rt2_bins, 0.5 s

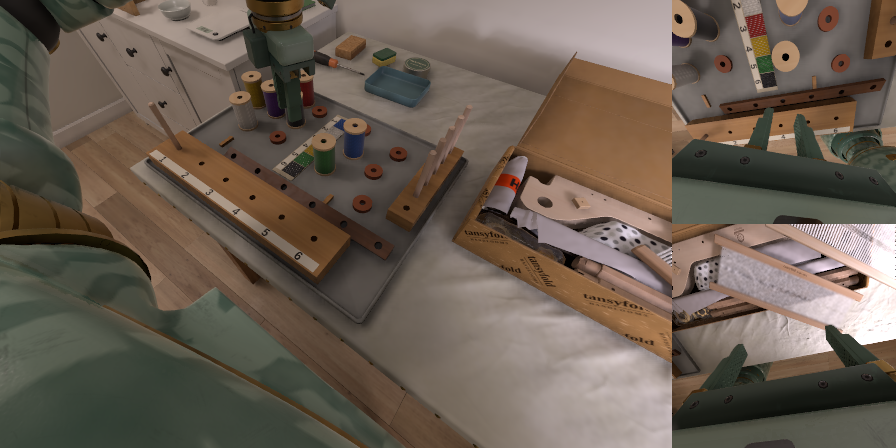R 537 -430 323, 0 0 -100, 0 -100 0, 110. L 473 344 198, -1 3 -100, -39 -92 -2, 30. Base. Head 36 57. Camera 194 42 464, 44 32 -84, 59 -80 0

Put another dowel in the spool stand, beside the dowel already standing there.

0 128 128 128 128 128 128 0 163 42 128 128 127 118 185 128 128 128 128 128
